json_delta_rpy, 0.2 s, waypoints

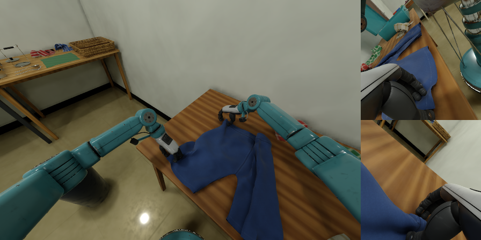R 648 -315 17, 0 0 -100, 85 53 0, 36, tips 15 21 124, 21 73 125, 4 72 125. L 454 8 18, 0 0 -100, 53 85 0, 30, tips 15 -24 124, 21 -69 126, 4 -69 125. Base. Head -6 46. Camera 169 -8 552, 69 -7 -72, -10 -100 0

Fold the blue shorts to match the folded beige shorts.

{"right": {"position": {"x": 0.0, "y": 0.0, "z": -4.0}, "rotation": {"roll": 0.0, "pitch": 0.0, "yaw": -0.5}, "thumb": {"thumb_x": -0.1, "thumb_y": 0.1, "thumb_z": -0.2}, "index": {"index_x": -0.1, "index_y": 0.5, "index_z": 0.0}, "middle": {"middle_x": 0.0, "middle_y": -0.1, "middle_z": 0.0}}, "left": {"position": {"x": 0.0, "y": 0.0, "z": -4.0}, "rotation": {"roll": 0.1, "pitch": -0.1, "yaw": 0.4}, "thumb": {"thumb_x": 0.1, "thumb_y": 0.3, "thumb_z": 0.0}, "index": {"index_x": 0.0, "index_y": -0.2, "index_z": 0.0}, "middle": {"middle_x": 0.0, "middle_y": 0.2, "middle_z": 0.1}}, "base": {"forward": 0.0, "left": 0.1, "turn_left": 0.0}, "head": {"pan": 0.2, "tilt": -0.1}}
